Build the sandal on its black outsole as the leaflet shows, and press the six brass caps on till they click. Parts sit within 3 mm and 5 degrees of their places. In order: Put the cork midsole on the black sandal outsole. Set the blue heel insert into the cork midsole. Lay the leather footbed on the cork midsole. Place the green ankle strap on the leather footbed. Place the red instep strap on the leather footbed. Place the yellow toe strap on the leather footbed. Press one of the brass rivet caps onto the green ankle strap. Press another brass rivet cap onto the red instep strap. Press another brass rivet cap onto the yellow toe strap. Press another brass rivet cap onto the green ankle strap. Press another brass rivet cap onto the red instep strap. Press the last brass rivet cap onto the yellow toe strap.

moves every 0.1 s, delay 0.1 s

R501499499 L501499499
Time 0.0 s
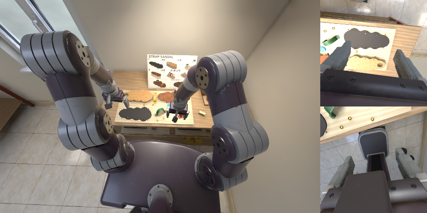C559 R524673331500600500599500489094e534554302 L438657340500600499401500513094e449543301

B501504501
B503513503
B506525506
B508537509
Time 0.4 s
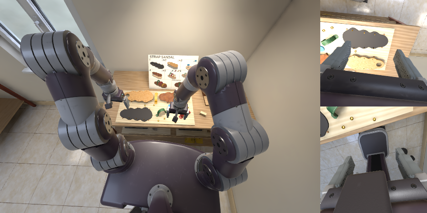C559 R523673332499600500599501488094e534554302 L437657340499600499401499513094e448543301

B510546512
L495501500 B512553513
B513558514
B514559515
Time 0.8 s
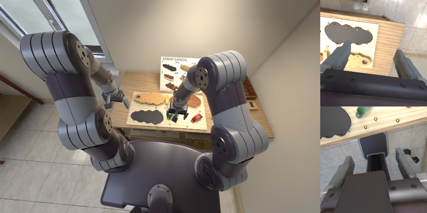C559 R524673331500600500599500489094e538554301 L438657340500600499401500513094e452543300

B513558515
B512553513
B510546511
B508537509
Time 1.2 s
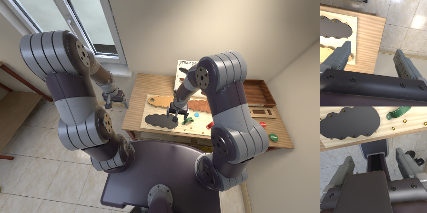C559 R524673331500600500599500488094e538554300 L439658339500600499401501513094e452542300

B506526506
B503513503
hold
hold
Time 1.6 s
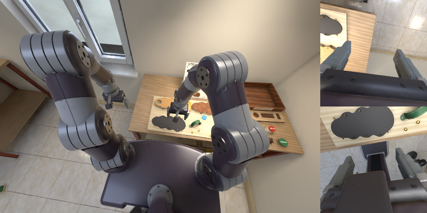C559 R525673331500600500599500488094e537554301 L440658339500600499401500513094e451542300

hold
hold
hold
hold
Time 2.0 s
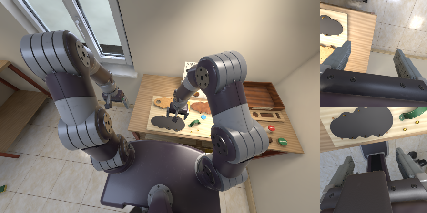C559 R524673332500600500599500488094e534554302 L438657340500600499401500513094e448543301

hold
hold
R502500499 L502500498
R501505499e500506500 L501505499e500506501
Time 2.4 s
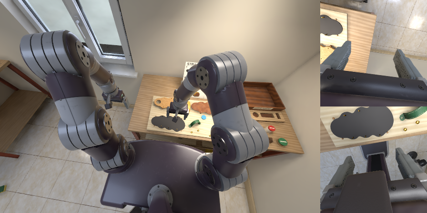C559 R524673331500600500599500488094e534554302 L438657340500600499401500513094e448543301

R500513499e500514500 L500513500e500514500
R500520499e500520501 L500520499e500520500
R500524499e499523502 L500523499e499522502
R501524499e499523502 L501523499e499522503
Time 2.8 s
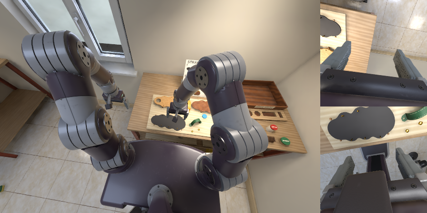C559 R524674331500600500599500488094e534553303 L438658340500600499401500513094e448542302

R501520499e500520500 L501519499e500520500
R501513498e501516496 L501513498e501517495
hold
hold
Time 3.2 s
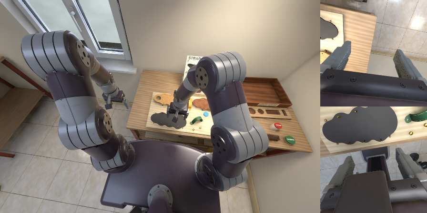C559 R524673331500600500599500488094e534553302 L438658340500600499401500513094e448542301

R500499500
hold
hold
L504496502
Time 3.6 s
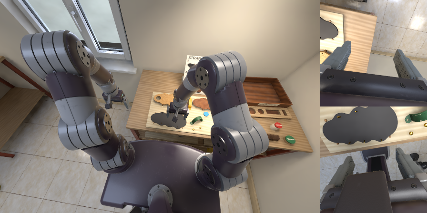C559 R524673332500600500599500488094e534554302 L438658340500600499401500513094e449543301

L508494506500502500500
L516503514500506500500
L523515522500510500490
L529524528501514500500
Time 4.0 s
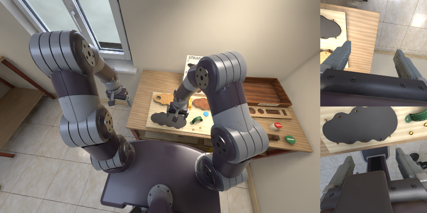C559 R524673332500600500599500488094e534554303 L443658345500600498402500519093e450543304

L532529532501516499484
L534531533501516499500
L534531532501516499483
L534531532501516499500
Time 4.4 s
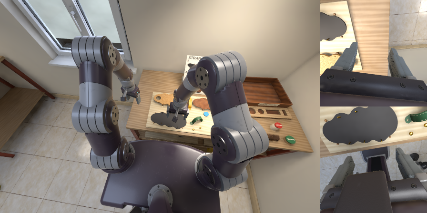C559 R524673331500600500599500488094e534554302 L457672359500600498409500541054e456554318

L534531533502516500489
L535531533502516500500
L535530533502515499500
L535529534502515499500
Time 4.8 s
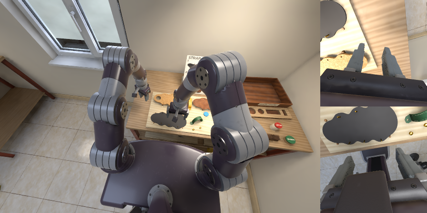C559 R524673331500600500599500488094e534554302 L471686374499600498421500562040e465570332

L534528533501515499500
L532524530501513499500
L528519526502510499497
L521513520502506499497
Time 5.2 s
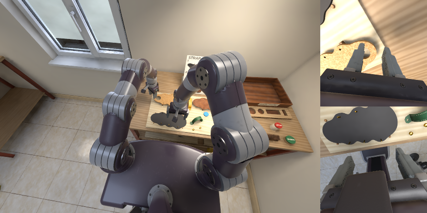C559 R524673331500600500599500488094e534554302 L485698388499600498436501577038e474588340

L515507514
L508503507
hold
hold
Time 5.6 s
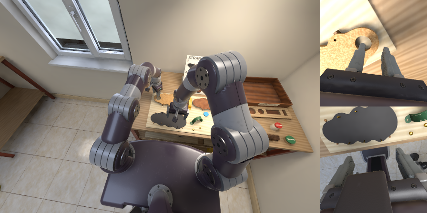C559 R524673331500600500599500488094e534554302 L490701393500600499438500579037e477597342

hold
hold
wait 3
L500505499
L500511499
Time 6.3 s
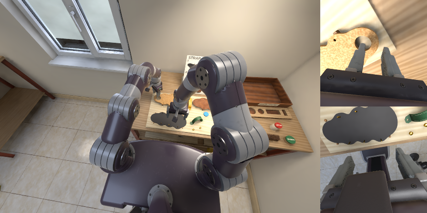C559 R524673331500600500599500488094e534554302 L490701393500600500438500579037e477597342

L500513500
L500513500
L500509499
L500505498
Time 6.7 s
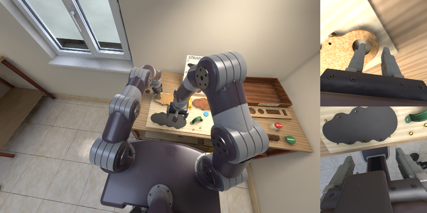C559 R524673331500600500599500488094e534554302 L490707394500600500438500579037e477603343

L500502499
hold
hold
L500499499500500500463
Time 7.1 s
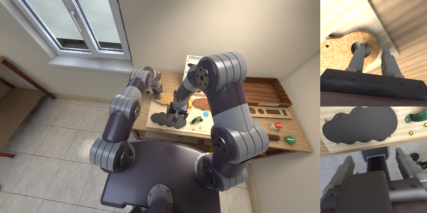C559 R524673331500600500599500488094e534554302 L490708393500600500438500579037e477604343

hold
hold
hold
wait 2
L500491497
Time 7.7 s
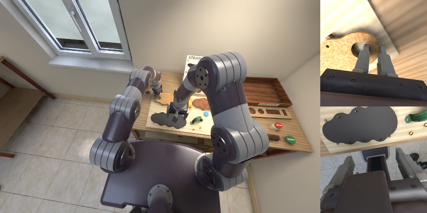C559 R524673331500600500599500488094e534554302 L490708393500600500438500579021e477604343

L499483493
L498479479
L496479465
R500499498 L494485453
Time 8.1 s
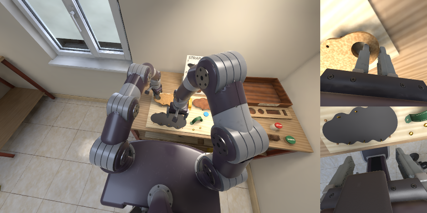C559 R524674331500600500599500488094e534554302 L490702387500600501438500579021e477595341

L493493446
L493499444
L493502446
L494504454
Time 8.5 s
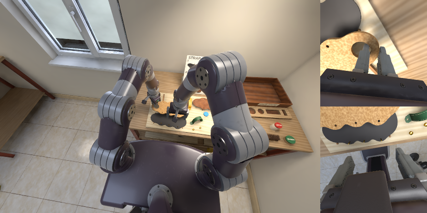C559 R524673331500600500599500488094e534554302 L487699365500600501438500579021e477580334

L495506464
L497507475
L498506486
L499503494
